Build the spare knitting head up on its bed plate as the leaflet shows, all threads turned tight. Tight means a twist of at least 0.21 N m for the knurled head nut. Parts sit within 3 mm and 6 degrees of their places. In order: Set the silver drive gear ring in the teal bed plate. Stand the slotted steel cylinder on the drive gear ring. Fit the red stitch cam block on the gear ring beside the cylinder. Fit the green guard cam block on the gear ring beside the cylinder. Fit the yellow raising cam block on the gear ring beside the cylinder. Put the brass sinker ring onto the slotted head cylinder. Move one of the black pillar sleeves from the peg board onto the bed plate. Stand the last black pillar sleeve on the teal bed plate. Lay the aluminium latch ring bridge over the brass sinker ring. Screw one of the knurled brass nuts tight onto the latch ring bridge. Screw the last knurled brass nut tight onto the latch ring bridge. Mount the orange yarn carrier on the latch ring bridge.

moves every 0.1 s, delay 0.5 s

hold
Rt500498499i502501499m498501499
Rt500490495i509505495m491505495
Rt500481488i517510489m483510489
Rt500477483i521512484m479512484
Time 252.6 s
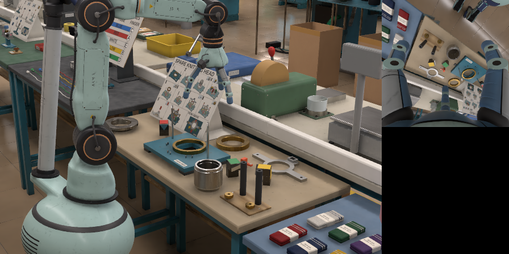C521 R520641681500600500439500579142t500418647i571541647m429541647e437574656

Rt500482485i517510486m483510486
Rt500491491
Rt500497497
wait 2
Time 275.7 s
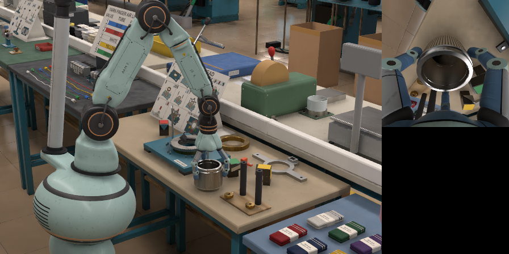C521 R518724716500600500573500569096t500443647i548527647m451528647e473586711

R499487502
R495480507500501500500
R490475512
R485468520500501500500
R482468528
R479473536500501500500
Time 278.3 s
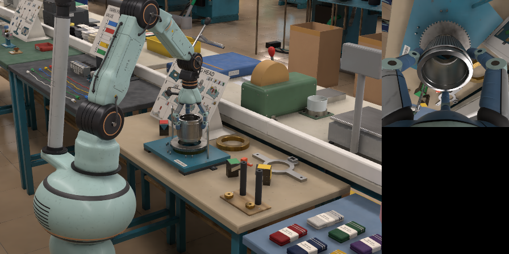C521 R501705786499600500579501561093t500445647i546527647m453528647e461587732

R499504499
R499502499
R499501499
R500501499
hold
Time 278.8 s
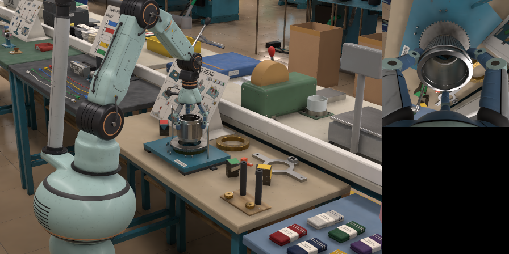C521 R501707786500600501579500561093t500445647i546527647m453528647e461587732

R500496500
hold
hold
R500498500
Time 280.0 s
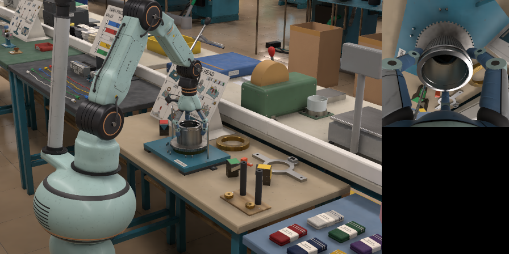C521 R501712786500600500579500561093t500445647i546527647m453528647e463589735

Rt500492500i507505500m493504500
Rt500492500i507504500m493504500
Rt500496500i505503499m496502499
hold
Rt500501500
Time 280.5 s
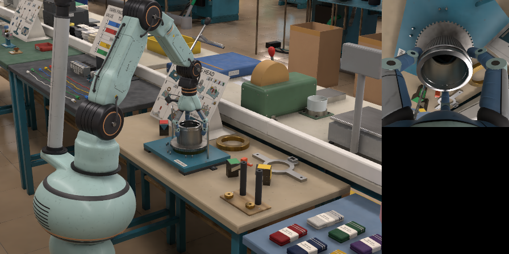C521 R501712786500600501579499561099t500442647i549528647m450529647e463589735

Rt500501500
hold
hold
R500488499
R500476500
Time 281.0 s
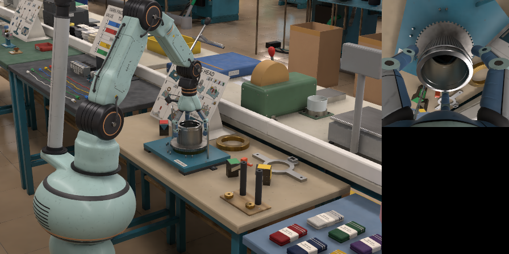C521 R501712786500600501579500561112t500436647i556532646m445532646e463589735

R498466503
R495460508t500506500i494497500m506497500
R489459522500501500500t500512500i489494500m511494500
R483464535i489494500m511494500
R479472544500501500500t500507500i489494500m511493500
R477480549500502500500t500504500i490494500m511494500
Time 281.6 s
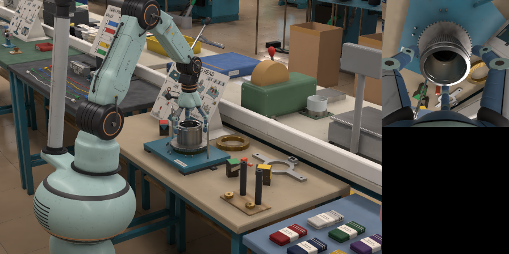C521 R500703786500600501579499561112t500436647i556532646m445532646e460586731

R476492551500502501500t500504500i495497500m504497500
R475502552500502501500t500506500i496497500m504497500
R476513551500502500500t500502500i499499500m501499500
R477522548501502500500t500508499i488493498m512493498
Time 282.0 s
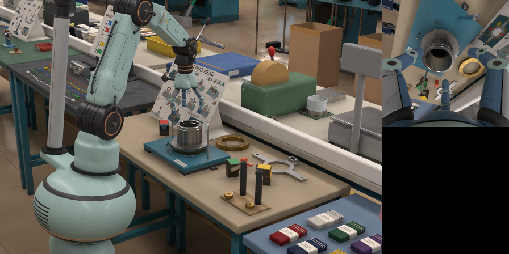C521 R495688797501600501580499560089t500447647i545526646m455526646e455585732

R479532544t500505500i498499500m502499500
R482539539501501500500t500505500
R485544533501501500500i503502501
R489545525501501500500
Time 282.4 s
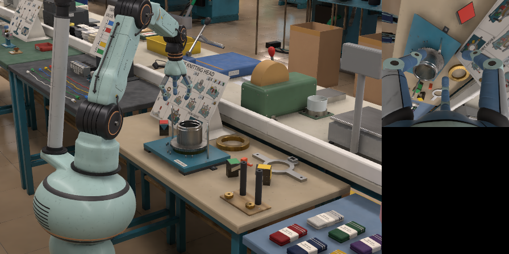C521 R483687822501600499582500557074t500453647i538522646m462521646e455592746

R494537514
R498526506
R500513501
hold
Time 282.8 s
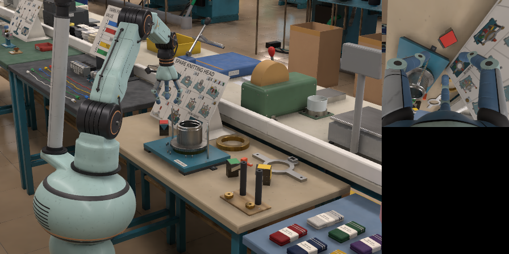C521 R475700838500600499583500556065t500458646i535520646m465520646e455605762

hold
hold
hold
R500507500
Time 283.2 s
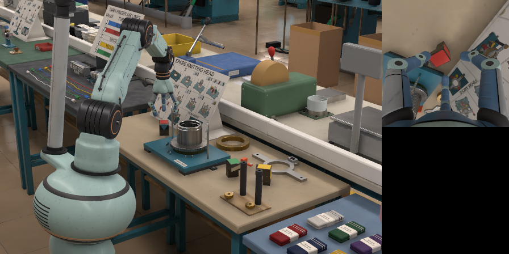C521 R473715843500600500584500555066t500459647i535521647m465520646e455612768

R500513500500499501500i499499500m501500500
R500517500t500505499i494496499m506497499
R499518501t500501500i499500500m501500500
R499517500t500506499i492496498m507496499
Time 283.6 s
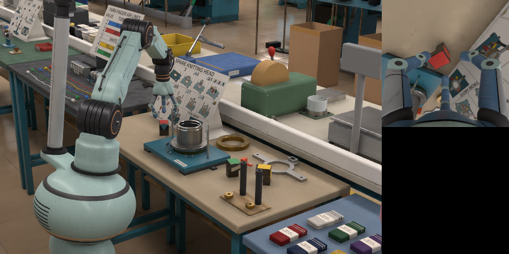C521 R473715843500600500584499555066t500459647i535521647m464520646e455612768

R500512500t500499501i502501501m499501501
R500506500
Ri504502501
R500500500
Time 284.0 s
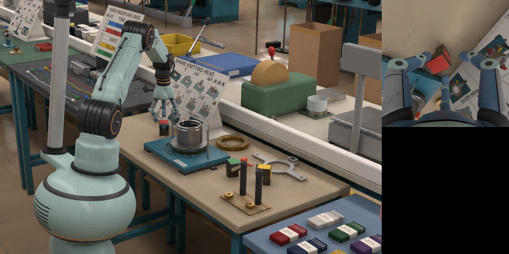C521 R473722843500600500583500556059t500462646i532519646m468519646e456615770

Rt500507500i494497500m505497500
Rt500513500i489494500m510494500
Rt500513500i489494500m511494500
Rt500506500m507495500
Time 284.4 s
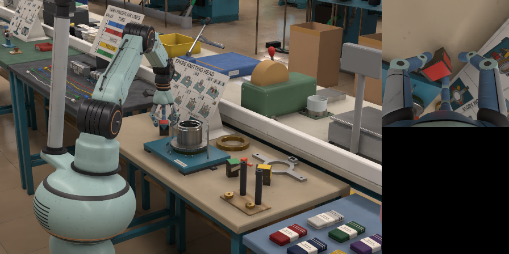C521 R473725843500600500583500556061t500461647i534519647m467519647e456617771

Rt500506497i494496497m506496497
Rt500515492i485491491m517489490
Rt500517492i484491490m519488489
Rt500513495i492495496m514489493
Rt500514495i495497498m514484492
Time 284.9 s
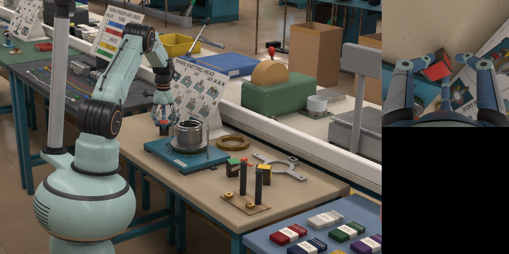C521 R473725843500600500583500556043t500470648i524514647m474516647e456616771

Rt500517493i492496496m516482490
Rt500519492i489494494m519480488
Rt500521490i487493492m521478485
Rm521478486
